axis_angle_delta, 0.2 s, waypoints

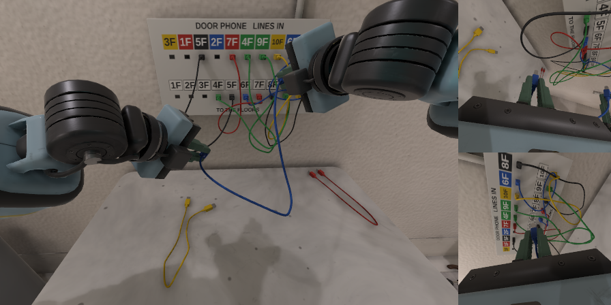R 642 -94 1139, 94 24 -26, -14 -43 -89, 12. L 574 73 1006, 69 -44 -58, 25 -60 76, 12. Base. Head 2 31. Camera 241 3 1208, 86 3 -51, 3 -100 0

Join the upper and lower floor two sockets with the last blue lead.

right position: 1.2 3.6 3.2; rotation: 0.81 -0.37 0.46 8.8; gripper: 0.0
left position: 1.1 2.9 1.8; rotation: -0.90 -0.30 0.32 9.4; gripper: 0.0
base: 0.0 0.0 0.0
